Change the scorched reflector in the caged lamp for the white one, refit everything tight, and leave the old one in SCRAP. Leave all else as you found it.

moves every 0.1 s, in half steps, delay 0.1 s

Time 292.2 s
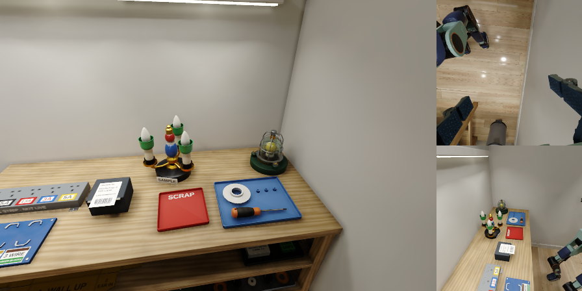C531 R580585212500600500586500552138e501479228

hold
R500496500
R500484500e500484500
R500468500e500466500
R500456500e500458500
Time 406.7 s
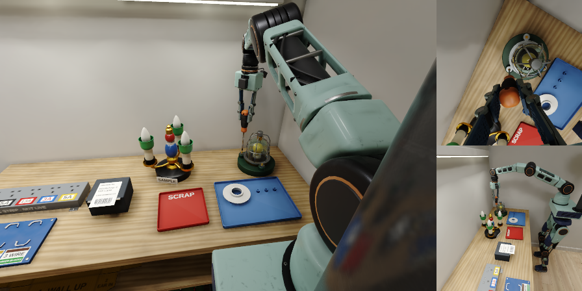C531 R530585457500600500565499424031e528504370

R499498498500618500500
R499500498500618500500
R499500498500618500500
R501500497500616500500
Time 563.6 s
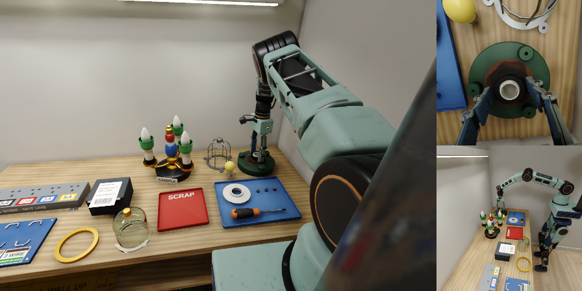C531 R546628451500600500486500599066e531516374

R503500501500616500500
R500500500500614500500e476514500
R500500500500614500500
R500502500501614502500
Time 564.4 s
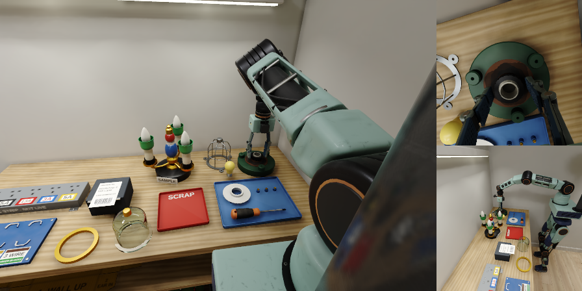C531 R546628451500600500600500496066e523521374

R502500499500614500500
R501500502501614502500e485518500
R500502500501614502500
R499502498500616500500
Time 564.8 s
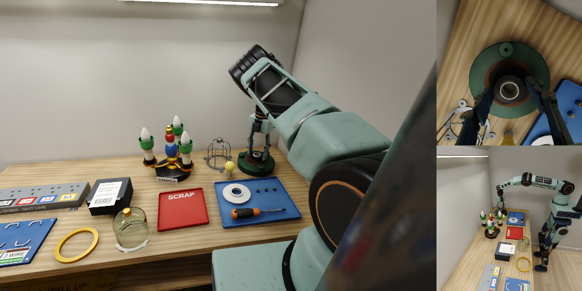C531 R547628451500600500570500429066e521523374

R500500500500616500500
R500500500500614500500
R500500500501614502500e489514500
R500500500501614502500
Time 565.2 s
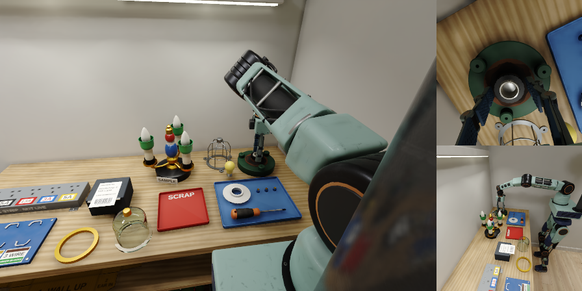C531 R547628451500600500490500400066e518526374

R499500498500616500500
R499500498500616500500e489514500
R500500500500606500483
R500500500500566500500
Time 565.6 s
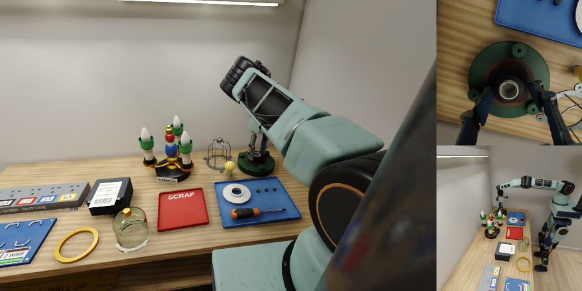C531 R546628451500600500413500451065e515529373

R500500500500524500500
hold
hold
hold
R500500500500492500494
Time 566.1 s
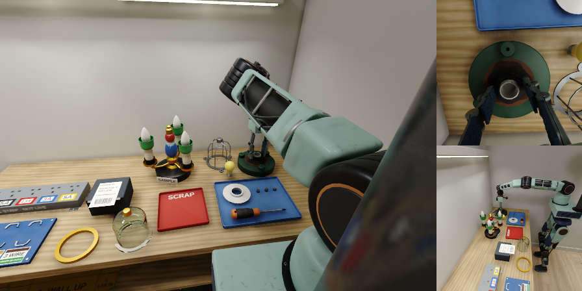C531 R547628451500600500408500461054e515529373

R500500500500454500500
R500500500500412500500e505494502
R500500500500394500500
R500500500500388500500
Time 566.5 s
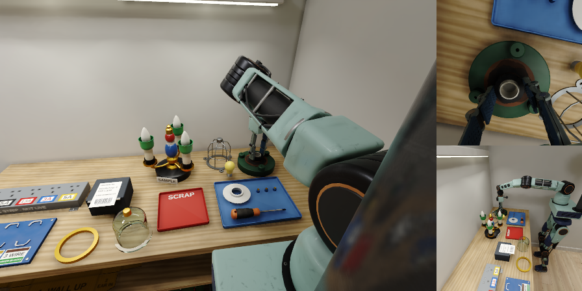C531 R547628451500600500426500432053e516528373

R500500500500388500500
R500500500500388500500e507492501
R500500500500390500500
R500500500500390500500
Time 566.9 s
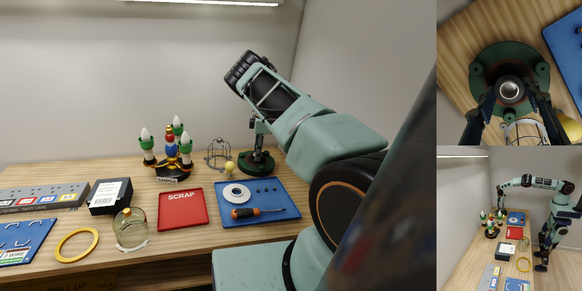C531 R547627451500600500502500400053e518526374

R500500500500390500500
R500500500500390500500e509492500
R500500500500388500500
R498500501500390500500
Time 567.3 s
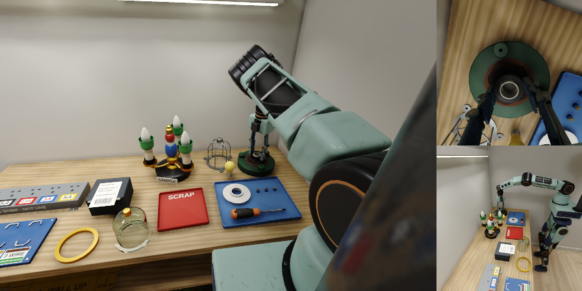C531 R547627451500600500575500434053e521523374

R498500501500390500500
R498500501502388499500
R498500501502390499500e509488500
R498500501499390498500
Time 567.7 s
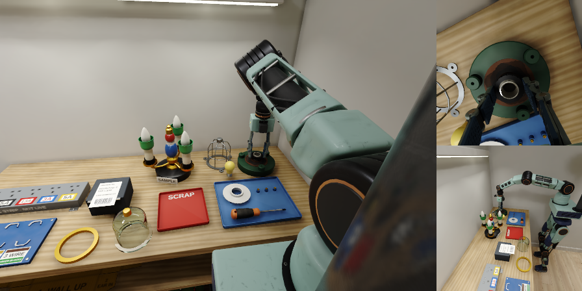C531 R546627451500600500598500522053e525520374

R498500501501390497500
R500500500502388499500
R500500500500388500500
R500500500500398500500e513492500
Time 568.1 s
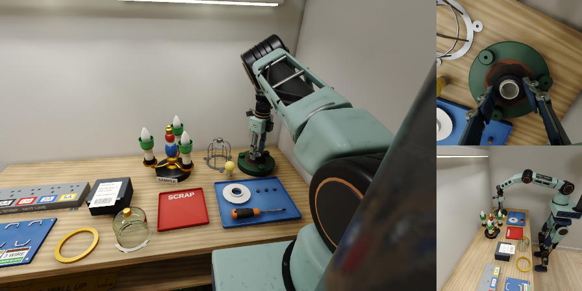C531 R546627451500600500548500587053e529517374

R500496500500436500500
R500492500
R500492500
R500496500500500500500
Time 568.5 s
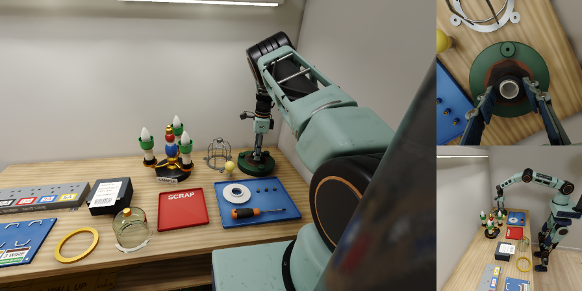C531 R546626451500600500512500599053e529516374

hold
hold
R500488500
R500474500
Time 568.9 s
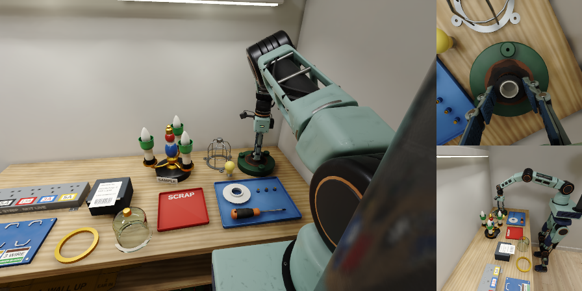C531 R546625451500600500512500599053e529515374

R501464497500504500500
R505464496500512500500
R511476491500530500500
R518494485498548501500
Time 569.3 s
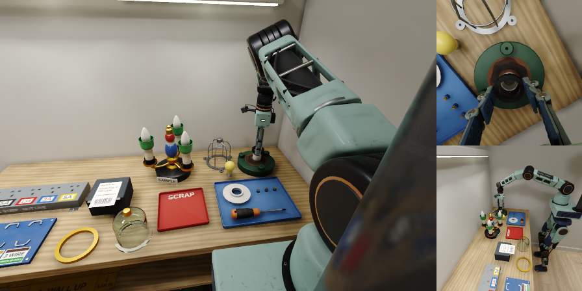C531 R547619450500600501519499598053e529511373

R527504481498566501500
R529506478500576500500
R532504474500582500500e487492495
R531502477500582500500e485498496
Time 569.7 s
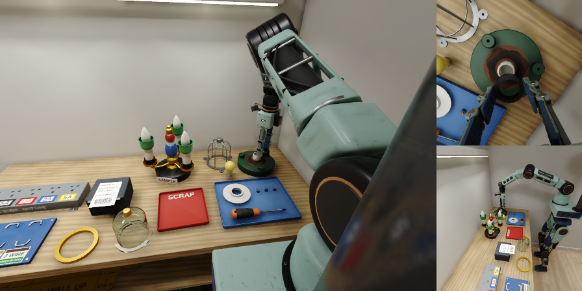C531 R552619446500600500565500576053e528508372

R531504477500584500500
R531506477499584498500
R533506476498582501500
R531510477498582501500
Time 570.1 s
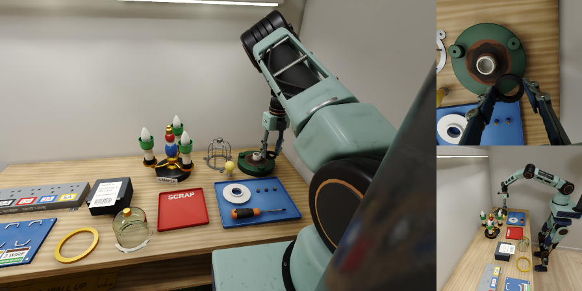C531 R560620440500600500599500515053e526508371

R533514476500584500500e492508501
R530516475500582500500e488514503
R530518475500582500500
R531520477500584500500
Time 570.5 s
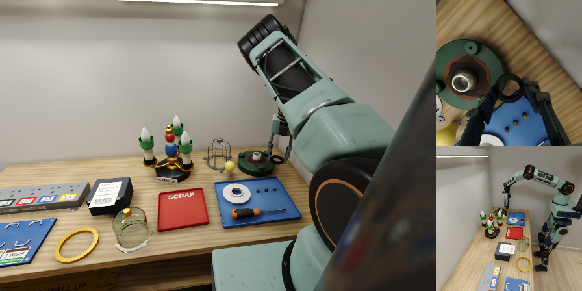C531 R567624435500600500589500454053e524510372

R531520477500584500500
R531520477500582500500
R531518477500578500500e498518505
R528518480500570500500e498520505
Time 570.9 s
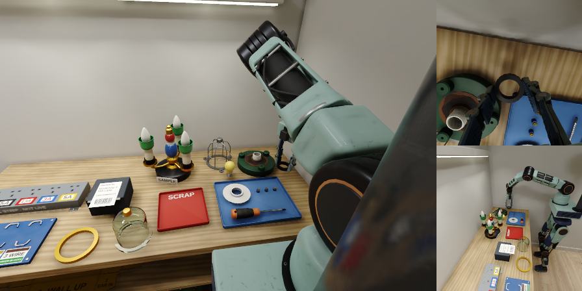C531 R574627431500600500551500414053e525512372

R519528485500552500500e501524506
R511540491500532500500
R505542496499516498500
R502538499
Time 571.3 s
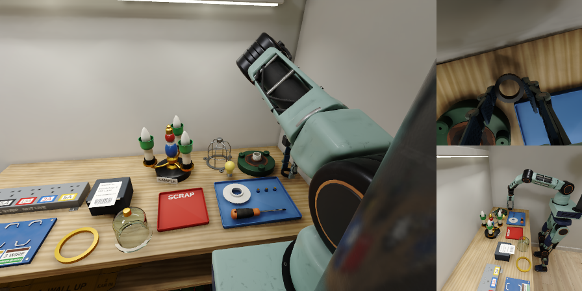C531 R577634428500600500519500402053e525517374

R500526500
R500516500
hold
R500502500
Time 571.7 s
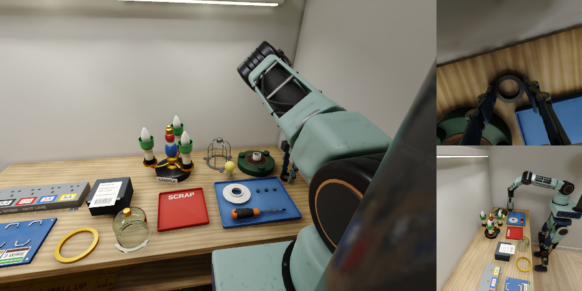C531 R578639428500600500518500402053e526521375

hold
hold
R500502500500500500516
hold
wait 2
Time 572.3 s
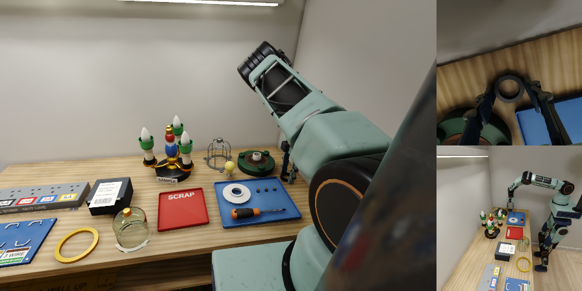C531 R578640428500600500518500402069e526521375

hold
hold
R500494500
R500482500
R496464502500496500500
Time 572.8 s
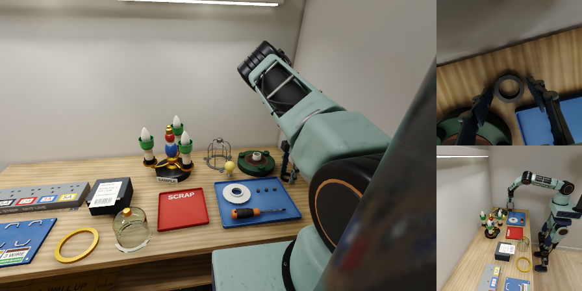C531 R578638428500600500518500402070e526520375

R494448505500492500500
R485440511500480500500
R473438519500462500500e486466489
R462442528500444500500e486470489
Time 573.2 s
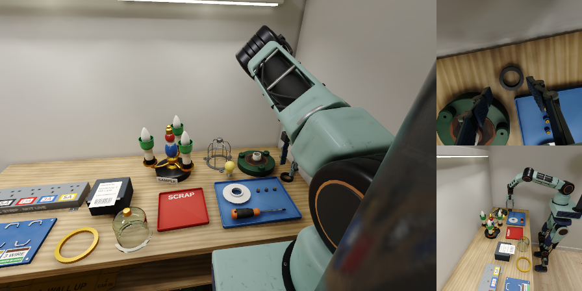C531 R575627429500600501530500404070e524514373

R452450535498432501500e490480492
R448464541498424501500
R448484541500422500500
R447496542500422500500
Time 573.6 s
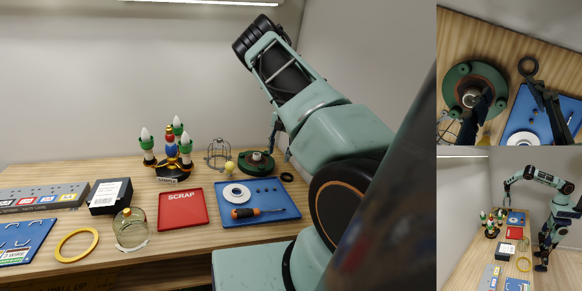C531 R565618437500600500574500432070e522509371

R446502540500422500500
R448506539500422500500e498520505
R449512538502426499500
R454520534501436502500
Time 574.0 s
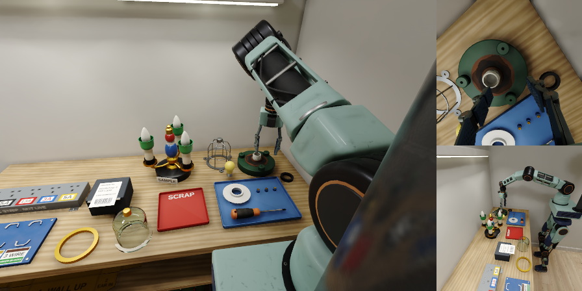C531 R553618446501600500599499485070e522512372

R466524526501452502500
R481526515500470500500
R491524509502486499500
R497520503
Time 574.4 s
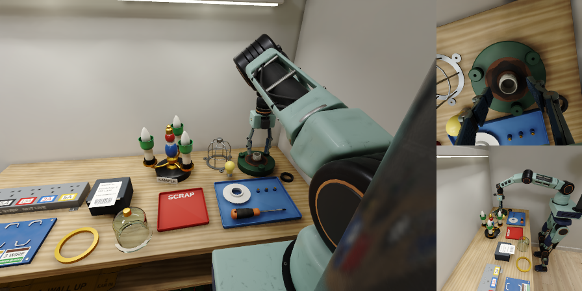C531 R546624451500600499599500517070e523518374

R500510500501498502500
R500504500
hold
hold
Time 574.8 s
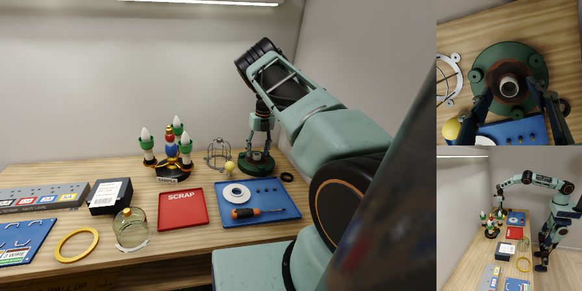C531 R546626451500600500598500519070e523520374

hold
R500510500
R500520500
R500526500
R500524500
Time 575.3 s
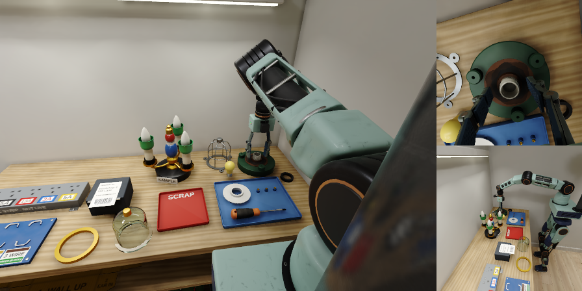C531 R546628451500600500598500519070e524521374

R500514500
hold
hold
R500500500500502500478
hold
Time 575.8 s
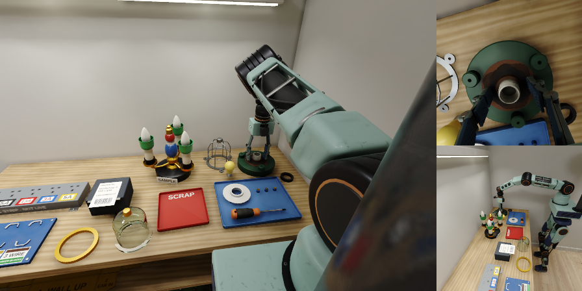C531 R546631451500600500598500518070e524523375

hold
hold
hold
hold
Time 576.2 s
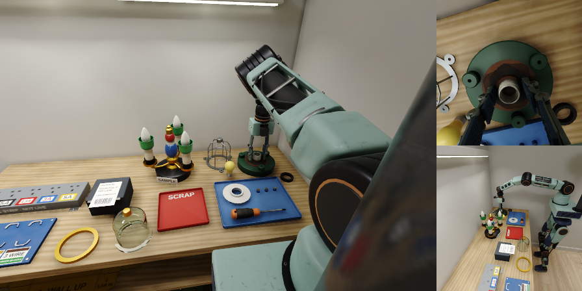C531 R547631451500600500598500518051e524523375

R498500501500498500495
hold
R500500500
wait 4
R500488500
R500474500
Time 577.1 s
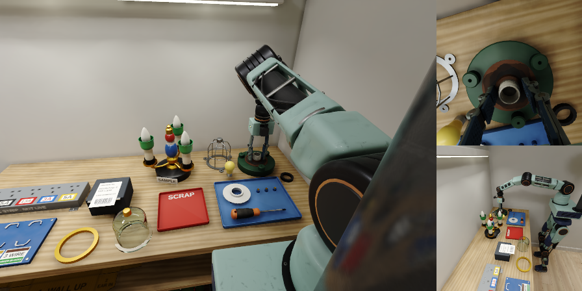C531 R546631451500600500598500518051e524523375

R500454500
R498442496e487466491
R488444488
R473458475
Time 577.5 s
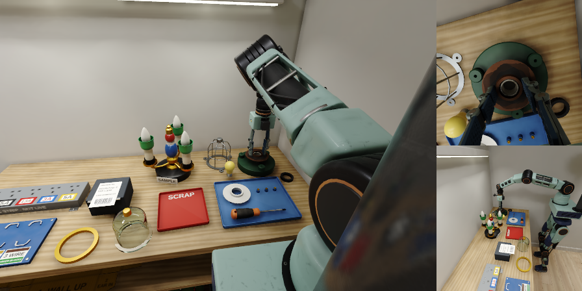C531 R546621451500600501598500518051e521515372

R451476456
R436488441
R425494431499502498500
R421494428
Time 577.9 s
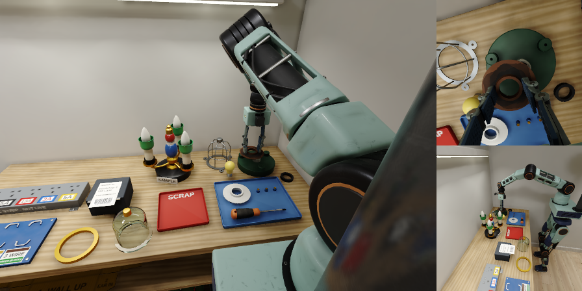C531 R535616440500600501598500518051e509503364

R421492428e439460449
R421494428e444464449
R421496428498500501500e450466448
R421500428e454470446
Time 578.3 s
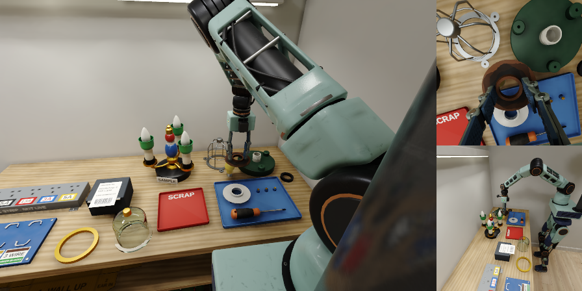C531 R517615424500600501598500518051e497494352

R422506430
R421512428
R422516430
R424520429
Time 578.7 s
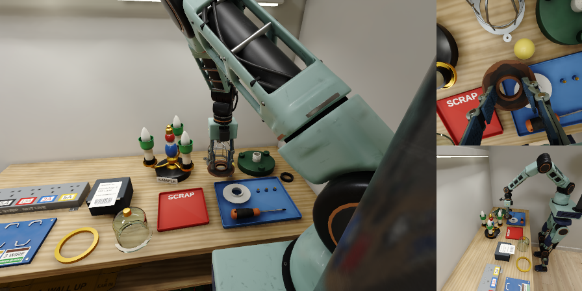C531 R500617408500600501598500517051e488489340

R422522430e458498451
R422524430498500501500e458502451
R424524429e462502451
R426524430
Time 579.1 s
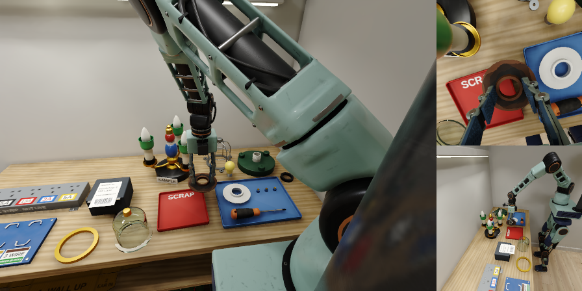C531 R485621395500600501598500518051e481489332

R435522439
R451522454
R471524474
R486524489
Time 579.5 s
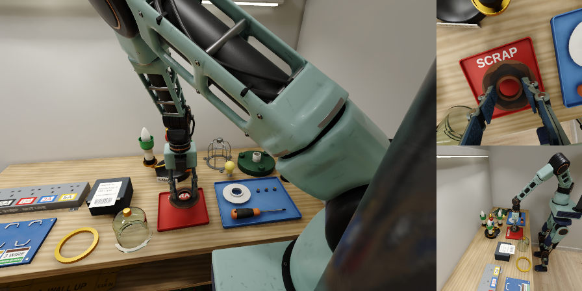C531 R472626382500600500598500518051e475490323

R497514497
hold
R500500500
hold
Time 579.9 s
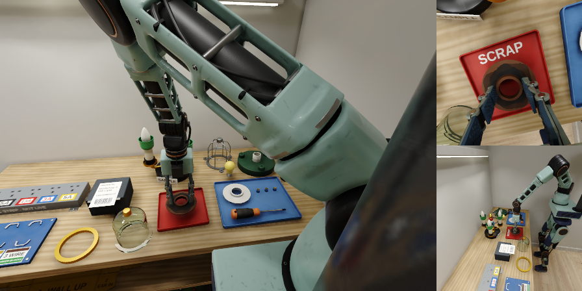C531 R470629380500600500598500517051e474491324

hold
hold
R502512504
R503524507
R503532507500502500500
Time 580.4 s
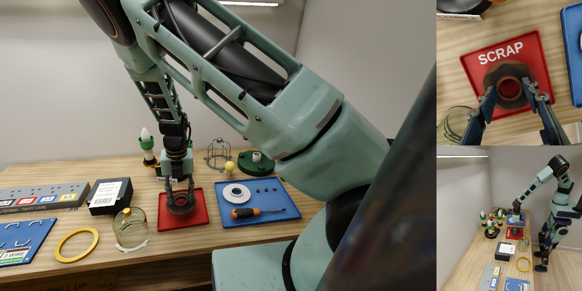C531 R470631380500600500598500518051e474493326

R502532504
R500526500
R501516502
hold
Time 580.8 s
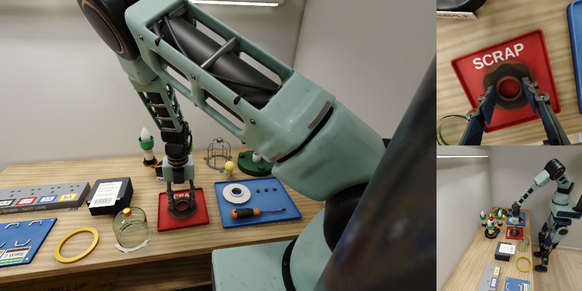C531 R471637381500600500599500517051e473497328

R500502500
hold
hold
R500500500
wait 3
R500500500500500500517
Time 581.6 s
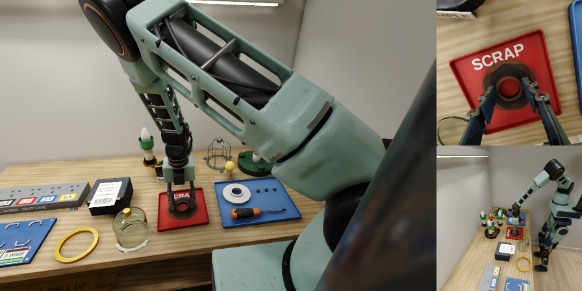C531 R471638381500600500599500517051e473497328

hold
hold
hold
R500496500
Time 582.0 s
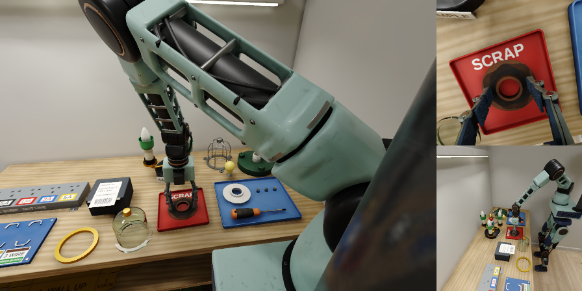C531 R471638381500600500599500517068e473497328

R500486500
R503474501
R510462502
R526460508
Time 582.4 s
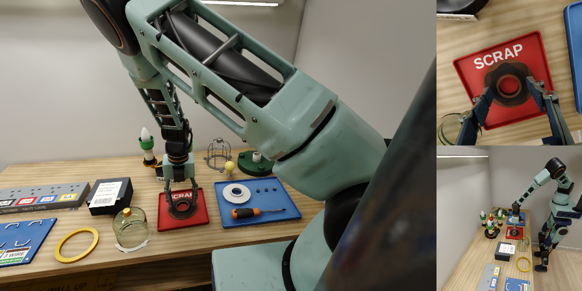C531 R471632381500600500599500517068e474493327

R550472519
R574486528
R590492534e538488540
R599492534e541490543
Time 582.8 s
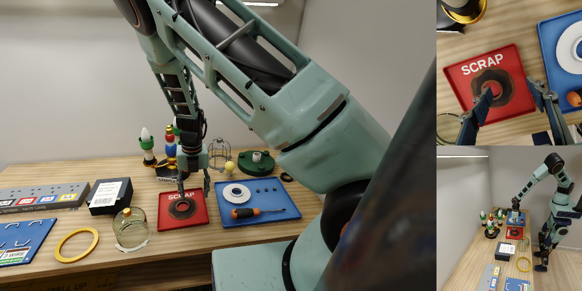C531 R486628387500600500599500517068e482489333

R602492535e545490546
R602492537
R600492536
R591496531
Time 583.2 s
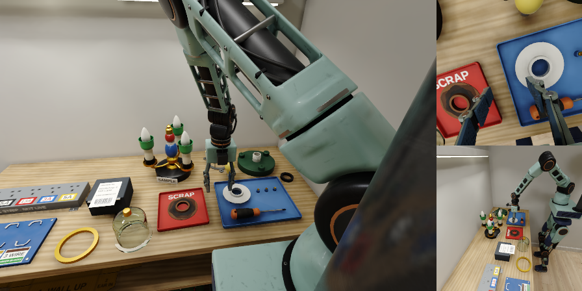C531 R506626394500600500599500517068e490487341

R573502526
R550510519
R526518510
R508518503
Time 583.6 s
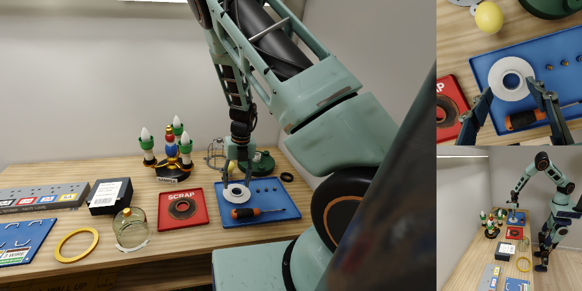C531 R520628399500600500599500517068e499487349

R500512500
hold
hold
R500500500
hold
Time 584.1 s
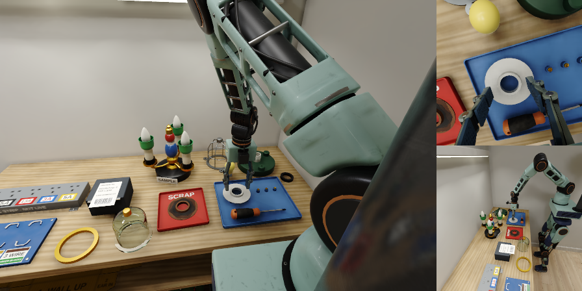C531 R520630399500600500599500517068e500489351

hold
R500510500e495510502
R502522499
R500526500
R501522502
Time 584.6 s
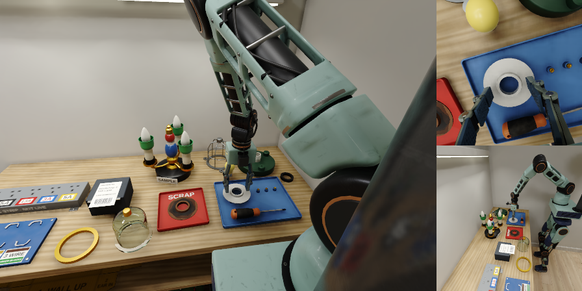C531 R520633399500600500599500517068e499492352

R500514500
hold
hold
R500500500500500500479
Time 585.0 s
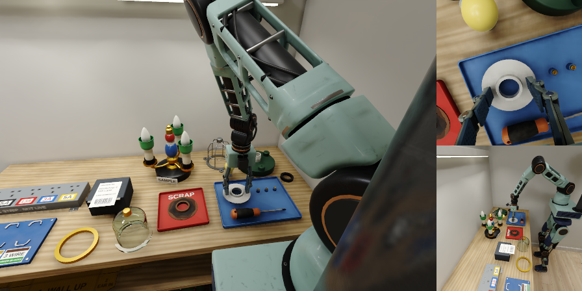C531 R520635399500600500599500517068e499493353

hold
hold
hold
hold
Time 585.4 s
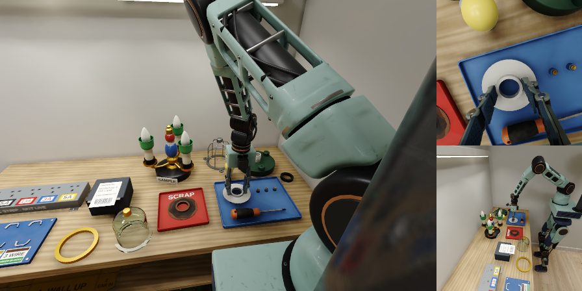C531 R520635399500600500599500517051e499493353

hold
R500500500500500500495
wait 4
R500488500
R503476503
R513466514
R527462530
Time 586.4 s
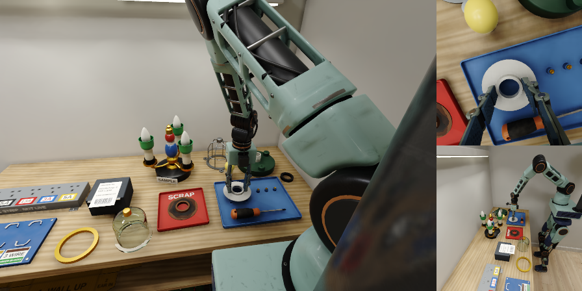C531 R521631400500600500599500517051e500491352

R545462550
R558464566
R563468575e529518531
R561470580502500499500e528526533
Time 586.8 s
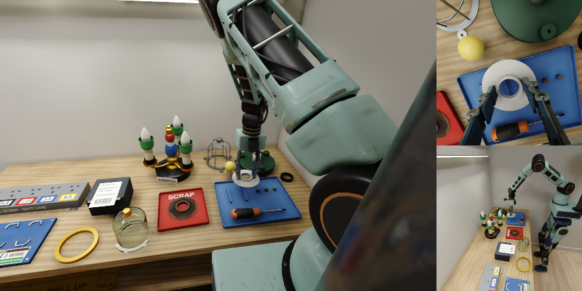C531 R531624412500600499599500517051e504491355

R552474586
R544478592
R536482598
R529486597
